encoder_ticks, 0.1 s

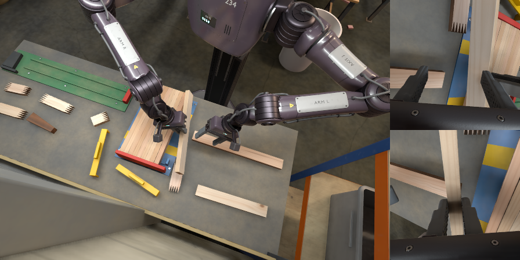R joints 90 15 -105 87 -57 19 -45, 436 74 137, -22 37 -90, 45 -78 -43, 18. L joints 79 78 -96 133 -46 -16 -17, 414 178 161, 37 -37 -85, 37 -78 50, 74. Torso joints 798. Base. Camera 699 261 933, -35 -17 -92, -57 82 6
3070,2217,852,3036,1402,2267,1541,18,2945,2938,954,3560,1520,1868,1855,74,798,0,0,2048

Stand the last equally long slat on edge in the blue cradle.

3094,2199,845,3084,1354,2183,1637,0,2991,2867,975,3511,1364,1858,1869,92,798,0,0,2048
